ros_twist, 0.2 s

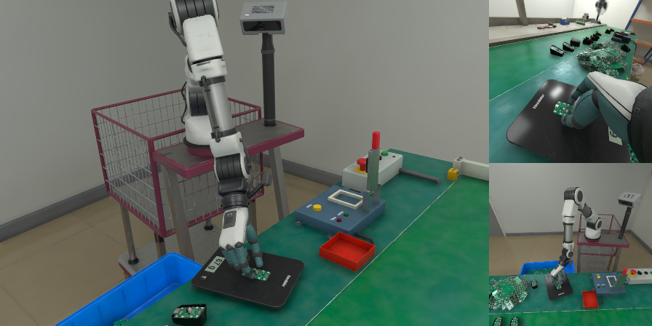R 812 -363 33, 36 19 -91, 45 -89 -1, 16, tips 15 25 125, 15 68 126, 6 43 75, -10 40 66. Camera 1459 -877 646, -73 56 -40, 63 78 -5

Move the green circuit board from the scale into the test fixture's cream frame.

twist: {linear: {x: 0.000, y: 0.000, z: 0.000}, angular: {x: 0.00, y: 0.00, z: 0.00}}
gripper: {position: 0.007}
thumb: {thumb_x: -0.004, thumb_y: 0.030, thumb_z: 0.000}
index: {index_x: -0.002, index_y: -0.025, index_z: 0.000}
middle: {middle_x: 0.000, middle_y: 0.000, middle_z: 0.000}
ring: {ring_x: 0.000, ring_y: 0.000, ring_z: 0.000}
